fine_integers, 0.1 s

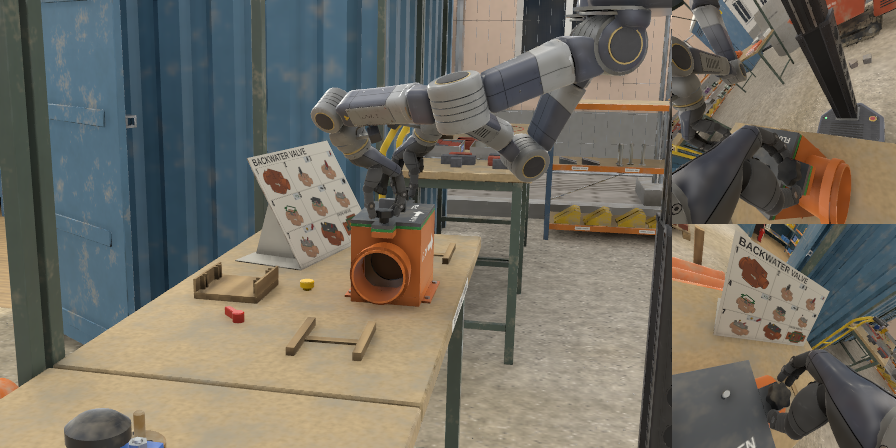R 487 -132 206, 0 1 -100, 64 -77 0, 41, tips 16 19 124, 24 75 125, 7 76 125, -10 41 58, -22 41 51. L 495 125 206, 0 0 -100, 70 72 0, 40, tips 17 -19 125, 24 -73 126, 6 -74 125, -9 -42 57, -22 -41 52. Base. Camera 211 1779 544, 22 -95 -21, -97 -23 0
48731,-13160,20606,-29524,-10603,-55,4146,1590,1891,12445,2420,7493,12540,681,7581,12508,-965,4111,5750,-2192,4147,5132,49461,12459,20643,-11798,-29102,10,3963,1738,-1884,12458,2408,-7299,12564,639,-7396,12543,-924,-4163,5692,-2184,-4089,5228,0,0,0

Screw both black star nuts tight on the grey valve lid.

48797,-13145,20548,-27018,-15917,-20,4748,1490,1591,12445,2425,7745,12545,678,7771,12507,-968,4040,6295,-2192,4047,5532,49535,12458,20557,-6430,-30725,21,4763,1573,-1566,12452,2389,-7874,12578,636,-7741,12544,-1008,-3991,6252,-2201,-4019,5474,-3,8,3
